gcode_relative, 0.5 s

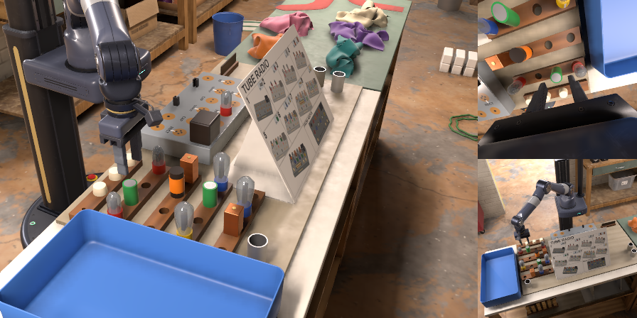R 526 -427 144, 0 2 -100, 11 -99 -2, 44. Base. Camera 1097 -1101 750, -36 74 -57, 89 46 4

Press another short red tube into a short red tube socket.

G91 G1 X-0.6 Y-50.1 Z-16.0
